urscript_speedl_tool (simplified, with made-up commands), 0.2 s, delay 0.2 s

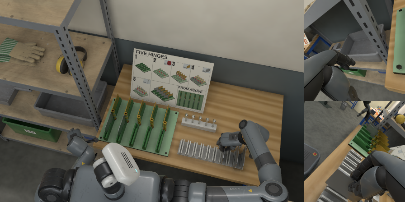R 305 1418 555, 0 100 0, -97 0 26, 0, tips 16 40 123, 24 54 125, 6 54 124, -13 42 56. L -408 1480 626, 0 100 0, 48 0 -88, 96, tips 17 13 122, 29 -106 123, 6 -107 125, -18 -107 121. Base. Camera 1537, -3 86 50, 100 3 0

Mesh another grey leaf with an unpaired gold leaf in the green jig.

right: speedl(in_tool([0.013, 0.223, -0.043, -0.04, -0.01, -0.05]), a=5)
right: rq_move(255)
right: set_thumb([0.000, 0.000, 0.000])
right: set_index([0.000, 0.000, 0.000])
right: set_middle([0.000, 0.000, 0.000])
right: set_ring([0.000, 0.000, 0.000])
left: speedl(in_tool([0.000, 0.000, 0.000, 0.00, 0.00, 0.00]), a=5)
left: rq_move(0)
left: set_thumb([0.000, 0.000, 0.000])
left: set_index([0.000, 0.000, 0.000])
left: set_middle([0.000, 0.000, 0.000])
left: set_ring([0.000, 0.000, 0.000])
set_base([0.000, 0.000, 0.00])
